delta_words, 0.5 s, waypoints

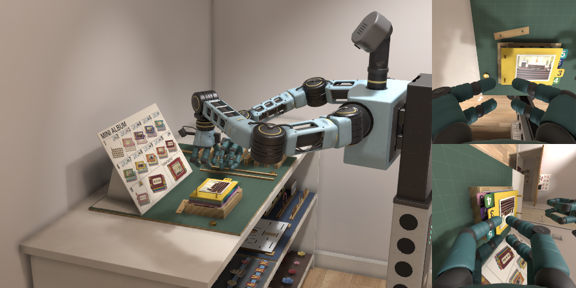R 34 735 1971, -31 47 -83, -17 -88 -44, 5, tips 19 -11 130, 19 10 131, -19 10 130, -19 -11 131. L -35 680 1788, 0 100 0, 36 0 93, 20, tips 19 18 108, 19 -18 109, -19 -18 109, -19 18 109. Base. Camera 1669, 0 32 95, 100 0 0

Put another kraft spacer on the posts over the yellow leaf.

R right 2 up 20 away 4 tipaway 7 tipright 2 open 4t500498501i500502500m500502501r500498500 L right 0 tipright 1 close 1t500500500i500501500m500501500r500500500 B500500500
